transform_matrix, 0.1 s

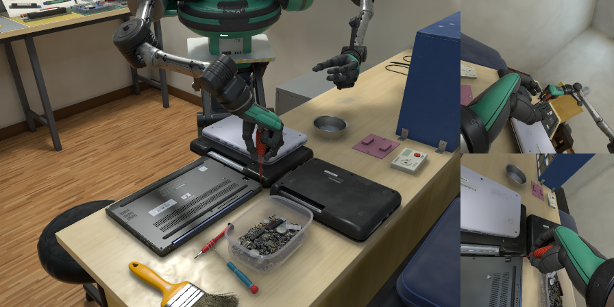R 579 7 100, 9 -4 -100, -21 98 -6, 10, tips 16 33 124, 24 57 125, 6 58 125, -10 43 56, -22 42 51. L 363 211 207, 37 -93 -2, -93 -36 -3, 42, tips 15 -18 124, 23 -75 126, 6 -75 125, -10 -40 66, -21 -39 60. Base. Camera 1373 -137 584, -85 8 -51, 11 99 -2
right matrix: -0.974 -0.209 0.085 0.579 -0.213 0.976 -0.039 0.007 -0.075 -0.056 -0.996 0.100; gripper: 0.010; thumb: 0.016 0.033 0.124; index: 0.024 0.057 0.125; middle: 0.006 0.058 0.125; ring: -0.010 0.043 0.056; little: -0.022 0.042 0.051
left matrix: -0.022 -0.931 0.365 0.363 -0.031 -0.365 -0.931 0.211 0.999 -0.032 -0.021 0.207; gripper: 0.042; thumb: 0.015 -0.018 0.124; index: 0.023 -0.075 0.126; middle: 0.006 -0.075 0.125; ring: -0.010 -0.040 0.066; little: -0.021 -0.039 0.060
base: 0.000 0.000 0.000

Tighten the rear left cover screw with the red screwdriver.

right matrix: -0.975 -0.208 0.083 0.579 -0.212 0.977 -0.040 0.008 -0.073 -0.057 -0.996 0.101; gripper: 0.001; thumb: 0.016 0.048 0.119; index: 0.023 0.052 0.124; middle: 0.006 0.049 0.121; ring: -0.010 0.044 0.056; little: -0.021 0.042 0.050
left matrix: -0.022 -0.931 0.365 0.363 -0.031 -0.364 -0.931 0.211 0.999 -0.032 -0.021 0.207; thumb: 0.015 -0.018 0.125; ring: -0.010 -0.041 0.066
